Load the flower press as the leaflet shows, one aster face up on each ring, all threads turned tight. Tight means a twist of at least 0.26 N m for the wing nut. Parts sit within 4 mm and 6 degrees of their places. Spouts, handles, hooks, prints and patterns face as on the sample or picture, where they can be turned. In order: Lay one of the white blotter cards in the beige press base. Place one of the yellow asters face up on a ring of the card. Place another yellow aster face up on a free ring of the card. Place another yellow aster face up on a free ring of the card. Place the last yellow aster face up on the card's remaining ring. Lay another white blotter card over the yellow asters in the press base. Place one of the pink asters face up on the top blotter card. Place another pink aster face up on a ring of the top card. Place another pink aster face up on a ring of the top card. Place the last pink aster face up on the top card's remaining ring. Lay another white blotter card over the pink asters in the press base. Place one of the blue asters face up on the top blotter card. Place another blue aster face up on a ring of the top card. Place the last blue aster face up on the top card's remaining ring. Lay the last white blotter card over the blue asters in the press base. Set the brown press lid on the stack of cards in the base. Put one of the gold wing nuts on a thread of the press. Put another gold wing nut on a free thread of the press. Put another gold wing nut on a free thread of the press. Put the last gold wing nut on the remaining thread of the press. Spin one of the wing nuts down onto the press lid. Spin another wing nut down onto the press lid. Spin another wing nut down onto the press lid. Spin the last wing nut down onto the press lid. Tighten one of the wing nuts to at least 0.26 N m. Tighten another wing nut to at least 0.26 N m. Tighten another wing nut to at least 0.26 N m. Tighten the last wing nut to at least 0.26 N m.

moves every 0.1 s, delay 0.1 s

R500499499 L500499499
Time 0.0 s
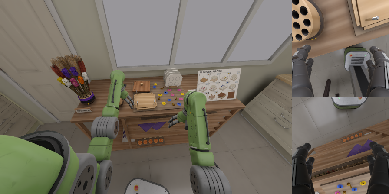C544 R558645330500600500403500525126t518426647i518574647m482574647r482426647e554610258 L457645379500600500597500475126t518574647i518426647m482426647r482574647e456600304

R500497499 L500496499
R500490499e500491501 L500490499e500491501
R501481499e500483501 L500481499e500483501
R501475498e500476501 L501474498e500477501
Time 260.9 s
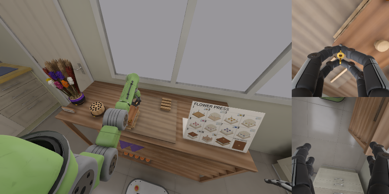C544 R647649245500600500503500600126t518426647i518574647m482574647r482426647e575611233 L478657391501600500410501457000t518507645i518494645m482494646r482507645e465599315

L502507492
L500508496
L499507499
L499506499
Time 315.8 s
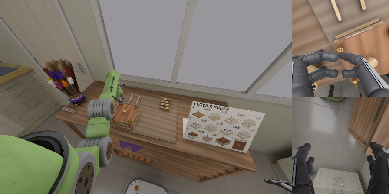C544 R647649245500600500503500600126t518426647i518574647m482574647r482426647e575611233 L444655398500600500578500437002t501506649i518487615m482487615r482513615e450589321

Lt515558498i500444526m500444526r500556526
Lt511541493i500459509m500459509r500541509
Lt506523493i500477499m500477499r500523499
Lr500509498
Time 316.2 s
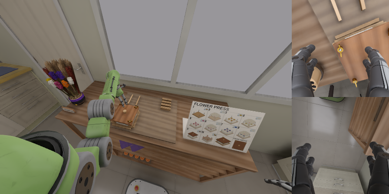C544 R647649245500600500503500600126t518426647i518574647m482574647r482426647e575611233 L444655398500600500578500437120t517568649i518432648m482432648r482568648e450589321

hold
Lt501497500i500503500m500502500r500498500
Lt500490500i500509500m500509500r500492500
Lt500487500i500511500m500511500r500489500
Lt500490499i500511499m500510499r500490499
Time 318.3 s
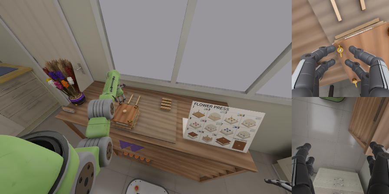C544 R647649245500600500503500600126t518426647i518574647m482574647r482426647e575611233 L444655398500600500578500437026t518524647i518482647m482481647r482519647e450588321

Lt500498500i500501500m500502500r500498500
L500500499500499500500t500497499i500503499m500504499r500496499
L500502499500496500500t500488496i500513494m500514494r500486494
L500504499500493500500t500499501i500496501m500497501r500504501
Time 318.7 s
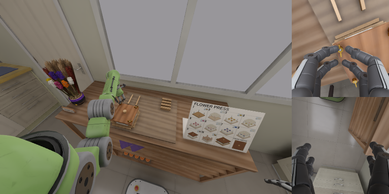C544 R647649245500600500503500600126t518426647i518574647m482574647r482426647e575611233 L444655398500600500578500437014t518518646i518488645m482487646r482512646e450589321

L500508499500491500500t500502502i500494502m500494502
L499511499500491500500r500509503
L499513499500493500500t500502501
L499511499500495501500
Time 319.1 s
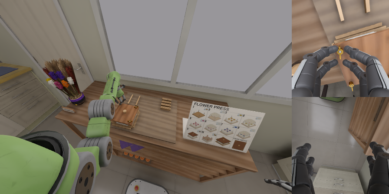C544 R647649245500600500503500600126t518426647i518574647m482574647r482426647e575611233 L444659398500600500585500447014t518516647i518486646m482486646r482514646e450590321

L500508499
L500504499500499500500t500495500i500504500m500504500r500496500
L500502499
Lt500495500i500504500m500505500r500496500e499524498
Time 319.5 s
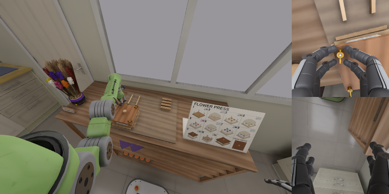C544 R647649245500600500503500600126t518426647i518574647m482574647r482426647e575611233 L444662398500600499587500451015t518515647i518485646m482485646r482515646e450591322

Lt500495500i500504500m500505500r500496500
Lt500495500i500504500m500505500r500496500
Lt500495500i500504500m500505500r500496500
Lt500499500i500505500m500505500r500495500
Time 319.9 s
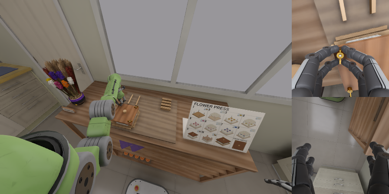C544 R647649245500600500503500600126t518426647i518574647m482574647r482426647e575611233 L444663398500600499587500451003t518508647i518490646m482491647r482510646e450591322

Lt500498499i500501500m500501499r500499500
Lt500488493i500516492m500516491r500485492
Lt500475485i500532479m500533478r500468479
Lt500466476i500544464m500545463r500457464
Lt500468477i500543465m500543465r500458466
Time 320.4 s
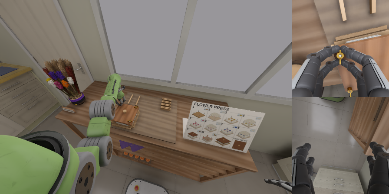C544 R647649245500600500503500600126t518426647i518574647m482574647r482426647e575611233 L444663398500600499587500451000t518507646i518492646m482493646r482507646e450591322

L499498499501507500500
L499498499500524500500t500469478
L499498499500539500500m500542466
L499498499500546500500
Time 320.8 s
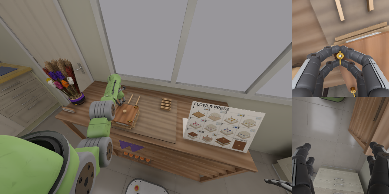C544 R647649245500600500503500600126t518426647i518574647m482574647r482426647e575611233 L444663398500600500579500439000t518505645i518492646m482494645r482507645e450592321

L499498499500548499500
L499498499500548499500
L499498499500547500500
L499498499500547500500
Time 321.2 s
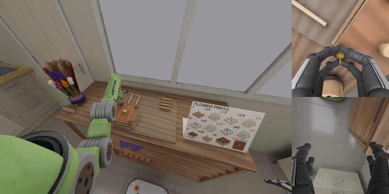C544 R647649245500600500503500600126t518426647i518574647m482574647r482426647e575611233 L444663398500600499524499403000t518505645i518493646m482494645r482507645e450595321

L499498500500547500500
L499498500500547500500
L499498500500541500500
L499498500500524499500
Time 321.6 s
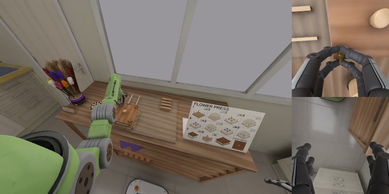C544 R647649245500600500503500600126t518426647i518574647m482574647r482426647e575611233 L444663398500600499467499406000t518505645i518492646m482494645r482507645e450598321

Le500524501
hold
Lt499473480
L499498499500498500500
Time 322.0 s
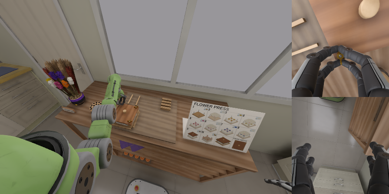C544 R647649245500600500503500600126t518426647i518574647m482574647r482426647e575611233 L444663398500600499441500419000t520501644i518491646m482496645r482509646e450599321

L499498499500491500500m500540466
L499498499500487500500t498484490i500530482m500527482r500470482
Lt499502502i500506498m500505498r500494498
L498499498501497500500t499506503i500499500m500501500r500501500
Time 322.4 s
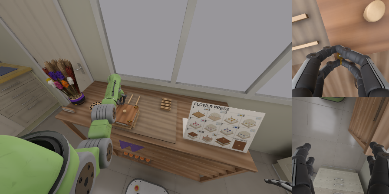C544 R647649245500600500503500600126t518426647i518574647m482574647r482426647e575611233 L444663398500600499451500413000t521497641i518491646m482495645r482508646e450598321

Lt499506502m500500499r500502500e500505501
Lt499506502i500500499m500500499r500502500
Lt499506502i500500499m500499499r500502500
Lt498514503i500496499m500493500r500506500
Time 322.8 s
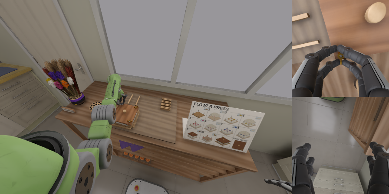C544 R647650245500600500503500600126t518426647i518574647m482574647r482426647e574611233 L444663398500600500452500412000t521500642i518487647m482493646r482512646e450599321

Lt497518504i500497499m500491500r500506500
L497500498t497520505m500493501r500504500
Li500499500m500496501r500501500
L500499499t499501501r500499500
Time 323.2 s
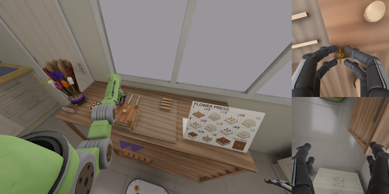C544 R647649245500600500503500600126t518426647i518574647m482574647r482426647e575611233 L444663398500600500452500412018t519518647i518485646m482485646r482517647e450599321

L501496499t500496499
L501492499500499500500t500496499
L500489499500495500500
L499488497500489500500t500499500
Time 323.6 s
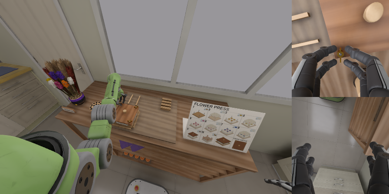C544 R647649245500600500503500600126t518426647i518574647m482574647r482426647e575611233 L444661398500600500453500412016t518517646i518484646m482485646r482516646e450598321

L498487494500482500500
L497489489499475500500
L495492483500468500500
L493494475500464500500
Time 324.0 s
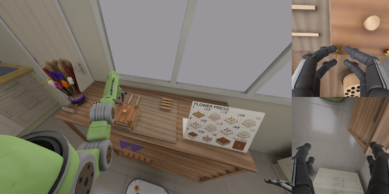C544 R647649245500600500503500600126t518426647i518574647m482574647r482426647e575611233 L443656395500600500480500402016t518516646i518484646m482485646r482516646e450595319

L492497468500462500500
L491498464499461500500
L490499463499462500500
L490499464499462500500
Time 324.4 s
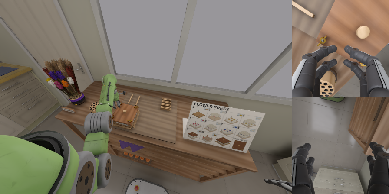C544 R647649245500600500503500600126t518426647i518574647m482574647r482426647e575611233 L440655385500600500528500404016t518516646i518484646m482485646r482516646e449596308

L490500464499462500500
L490500465499463500500
L491500469500467500500
L493500475500473500500
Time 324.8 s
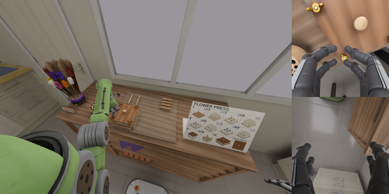C544 R647649245500600500503500600126t518426647i518574647m482574647r482426647e575611233 L436655370500600500573500432016t518516646i518484646m482485646r482516646e449596294

L495501482499482500500
L497500489499489500500
hold
hold
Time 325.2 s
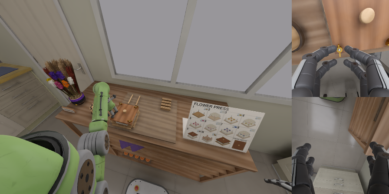C544 R647649245500600500503500600126t518426647i518574647m482574647r482426647e575611234 L434655363500600500590500456016t518516646i518484646m482485646r482516646e449602288

L499500499
hold
L499500499500499500500
L499502500500497500500
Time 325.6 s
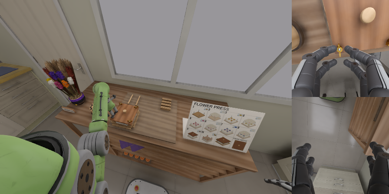C544 R647649245500600500503500600126t518426647i518574647m482574647r482426647e575611233 L434655362500600500590500456016t518516646i518484646m482485646r482516646e449603287

L499505500500496500500
L499509500500495500500
L499512500500494500500
L499513500500494500500
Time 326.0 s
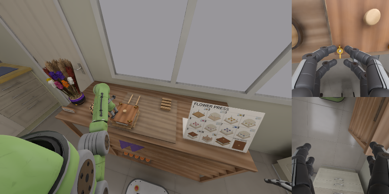C544 R647649245500600500503500600126t518426647i518574647m482574647r482426647e575611233 L434658363500600500593500462016t518516646i518484646m482485646r482516646e449603288

L498512500500496500500
L499508499
L500505499t500496500i500504500m500504500r500496500
Lm500505500r500495500
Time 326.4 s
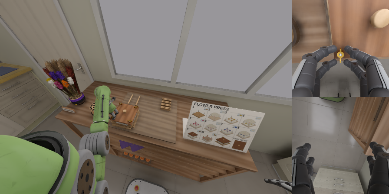C544 R647649245500600500503500600126t518426647i518574647m482574647r482426647e575611233 L434662363500600499594500467016t518516646i518484646m482485647r482516646e449605288

Lt500495500i500504500
Lt500495500i500504500m500505500r500495500
Lt500495500i500504500m500505500r500495500
Lt500495500i500504500m500505500r500495500
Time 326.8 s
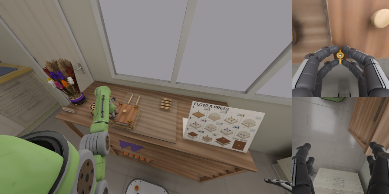C544 R647649245500600500503500600126t518426647i518574647m482574647r482426647e575611233 L434663363500600499594500466006t518510646i518489646m482490647r482511647e449605288

Lt500495500i500505500m500502500r500495500
Lt500496498i500505498m500506497r500494497
L499500499t500484491i500524487m500525486r500476486
Lt500473481i500539471m500540470r500461471
L499499499500508500500t500469477i500544464m500545463r500457464
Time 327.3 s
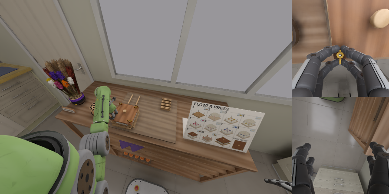C544 R647649245500600500503500600126t518426647i518574647m482574647r482426647e575611233 L434663363500600499594500466000t518506646i518492646m482492647r482507646e449606288

L499499499500527500500i500542465m500543464
L499499499500544499500t500470479m500543465
L499499499500551499500i500542466r500457465
L499499499500553499500
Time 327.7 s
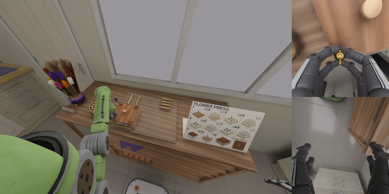C544 R647649245500600500503500600126t518426647i518574647m482574647r482426647e575611233 L434663363500600499578500437000t518505645i518493646m482494646r482506646e449607288

L499499500500553500500
L499499500500553500500
L499499500501553499500
L499499500500546499500
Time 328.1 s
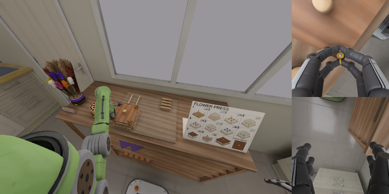C544 R647649245500600500503500600126t518426647i518574647m482574647r482426647e575611233 L434663363500600499514499401000t518505645i518492646m482494646r482507646e449610288

L499499500500527500500m500541466r500457465
Lt500475481i500545465m500537469
Lt500476482m500535470r500452463
hold
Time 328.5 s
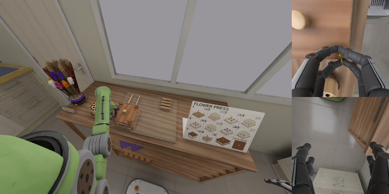C544 R647650245500600500503500600126t518426647i518574647m482574647r482426647e575611233 L434663363500600499473499404000t518501644i518489646m482499644r482512647e449612289

L498499499500497499500
L498499499500487500500
L498499500500482500500t500485491i500531482m500524485r500467482
L498499499500488500500t500496499i500505499m500506498r500495499
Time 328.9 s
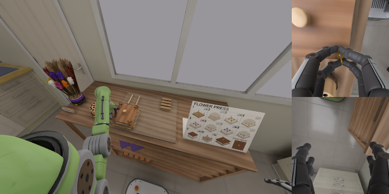C544 R647649245500600500503500600126t518426647i518574647m482574647r482426647e575611233 L434663363500600499481499402000t518503644i518490646m482498645r482511646e449611288

L499499499t500498499i500498501m500502499r500503501
Lt500498499i500497501m500502499r500504501
Lt500499498i500497500m500501498r500504500
Lt500500498i500497500m500501498r500504500
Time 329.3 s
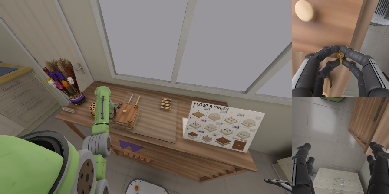C544 R647650245500600500503500600126t518426647i518574647m482574647r482426647e575611233 L434663363500600499492499400001t519506646i518489647m482494646r482512647e449611288

Lt500506499i500493500m500493499r500506500
Lt500509500i500496500m500490500r500503500
Lt500509501i500498500m500490501r500501500
Lt500505502m500494502
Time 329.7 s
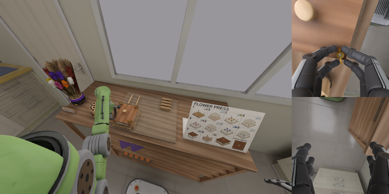C544 R647649245500600500503500600126t518426647i518574647m482574647r482426647e575611233 L434663363500600499492499400012t519511645i518484647m482489645r482517647e449611288

L499498499m500498501r500499500
L499495500
L500491500
L501488499500501500500
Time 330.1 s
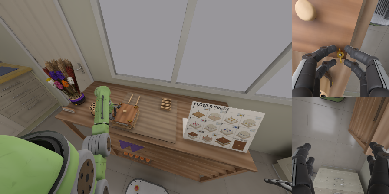C544 R647649245500600500503500600126t518426647i518574647m482574647r482426647e575611233 L434663363500600499492499400017t519516647i518484647m482484647r482517647e449610289

L504487497500503500500
L512487495500505500500
L523489493500506500500
L535492490500508500500
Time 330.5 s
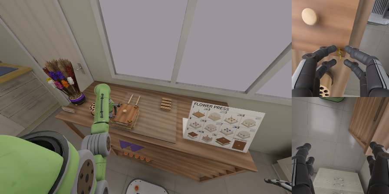C544 R647649245500600500503500600126t518426647i518574647m482574647r482426647e575611233 L436657362500600499488499401017t519516647i518484647m482484647r482516647e450608288

L544495488500509500500
L549498486500510499500
L548500486500509499500
L543500488500508499500
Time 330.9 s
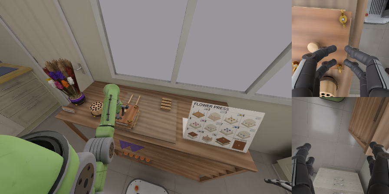C544 R647649245500600500503500600126t518426647i518574647m482574647r482426647e575611233 L453655358499600500476500403017t519516647i518484647m482484647r482516647e455607282

L535499491500507499500
L523500493499505499500
L513500495
L505500498
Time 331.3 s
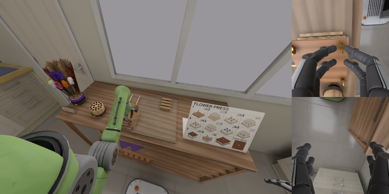C544 R647650245500600500503500600126t518426647i518574647m482574647r482426647e575611234 L468655354500600500466500406017t519516647i518484647m482484647r482516647e459609280

hold
L499500499500500500500
hold
L499499499500499500500
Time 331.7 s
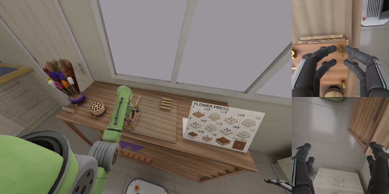C544 R647649245500600500503500600126t518426647i518574647m482574647r482426647e575611233 L470655354500600499466499406017t519516647i518484647m482484647r482516647e459609279

L499500499500497500500
L499502499501493500500
L499504499501488500500
L499506498500484500500
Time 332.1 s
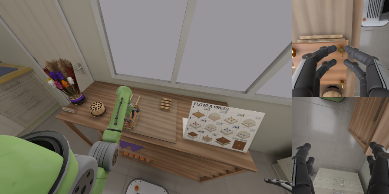C544 R647650245500600500503500600126t518426647i518574647m482574647r482426647e575611233 L470656354500600500470500404017t519516647i518484647m482484647r482516647e459609279

L499509498500483500500
L499511498501485500500
L499511499501491500500
L499510499500495500500
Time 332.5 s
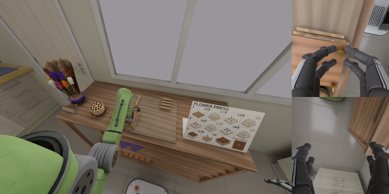C544 R647649245500600500503500600126t518426647i518574647m482574647r482426647e575611233 L470659353500600500493500400017t519516647i518484647m482484647r482516647e459610278

L499507499
L499504499t500495500i500504500m500504500r500495500
Li500505500m500505500
Lt500495500i500505500m500505500r500494500
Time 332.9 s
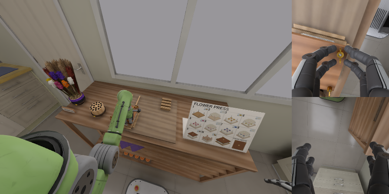C544 R647649245500600500503500600126t518426647i518574647m482574647r482426647e575611233 L469662353500600500497500400015t519515647i518484647m482484647r482516647e459611278

Lt500495500i500505500m500505500r500494500
Lt500495500i500505500m500505500r500494500
Lt500495500i500505500m500505500r500494500
L499500499500508500500t500499500i500505500m500505500r500499500
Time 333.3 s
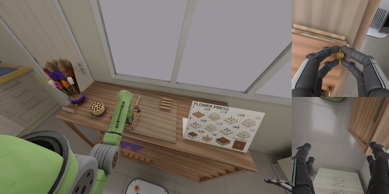C544 R647649245500600500503500600126t518426647i518574647m482574647r482426647e575611234 L469663353500600500497500400003t519509647i518490647m482490647r482509647e459611278

L499500500500528500500t500495497i500507497m500507497r500492496
L499500500500545500500t500482490i500526485m500525486r500473484
L499500499500552500500t500471481i500540470m500538471r500458469
L499500499500554500500t500467477i500544464m500542465r500454462
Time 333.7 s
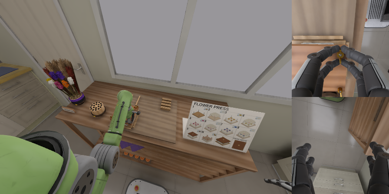C544 R647650245500600500503500600126t518426647i518574647m482574647r482426647e575611234 L469663353499600500463500407000t519507646i518492647m482493646r482508647e459613278

L499499499500554500500m500542465
L499499499500554500500t500469478m500542466
L500499500500554500500r500456463
L500499500500554500500
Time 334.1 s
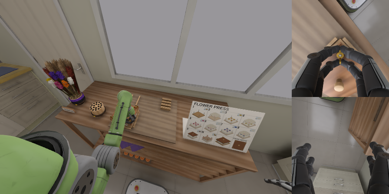C544 R647649245500600500503500600126t518426647i518574647m482574647r482426647e575611233 L469663353500600500409500458000t519505646i518493646m482494646r482506646e459617278

L500499499500554500500
L500499499500546500500
L500499500500527500500t499473480m500538468
Lt499476483i500548463m500535471r500450461
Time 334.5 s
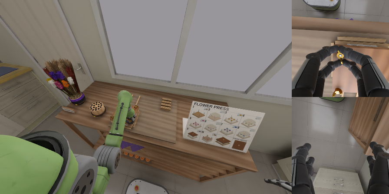C544 R647649245500600500503500600126t518426647i518574647m482574647r482426647e575611233 L469663353500600500404500528000t519501644i518488647m482499644r482512647e459620279

Li500549462m500533472
hold
L500499500500496500500t500479484r500449460
L500499501500481500500
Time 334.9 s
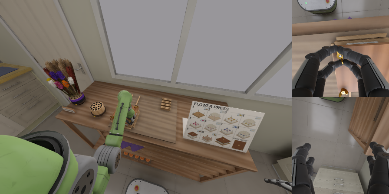C544 R647649245500600500503500600126t518426647i518574647m482574647r482426647e575611234 L469663353500600500407500536000t518498643i518490646m482499644r482512647e459620280

L500499501500473499500t500487492i500532481m500524484r500465480
L499499501500481499500t500497499i500506498m500506498r500495499
Lt499498499i500498500m500502499r500504501
Lt499498498i500497500m500502499r500505501
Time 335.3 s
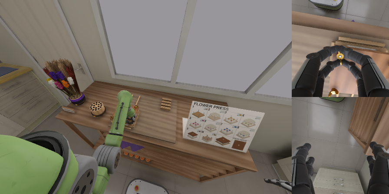C544 R647650245500600500503500600126t518426647i518574647m482574647r482426647e575611234 L470663353500600500401500512000t519502644i518491646m482495646r482509646e459619279

Lt499498498i500498500m500502498r500505501
Lt499499498i500498500m500502498r500505500
Lt499507500i500493500m500494499r500507500
Lt499511501i500492500m500491500r500503499
